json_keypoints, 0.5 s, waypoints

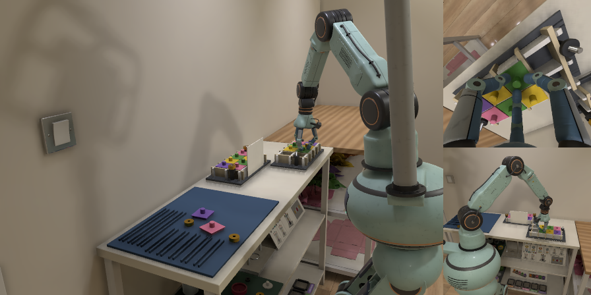R 338 -390 74, 3 2 -100, 91 41 4, 27, tips 0 -21 147, 19 11 146, -19 10 146. Base. Camera -110 1157 537, 47 -84 -28, -88 -48 -4
{"arm": {"points": [333.5, -392.0, 193.9, 316.3, -399.9, 73.1, 359.0, -380.5, 74.8], "thumb": [0.0, -21.1, 146.5], "index": [18.6, 11.0, 146.3], "middle": [-18.9, 10.4, 146.2]}, "base": [0.0, 0.0, 0.000]}

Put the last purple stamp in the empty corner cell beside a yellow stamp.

{"arm": {"points": [336.0, -381.0, 226.0, 317.5, -389.5, 105.2, 362.8, -368.9, 107.1], "thumb": [0.0, -23.1, 146.5], "index": [19.7, 12.0, 146.3], "middle": [-19.4, 10.7, 146.1]}, "base": [0.0, 0.1, 0.000]}
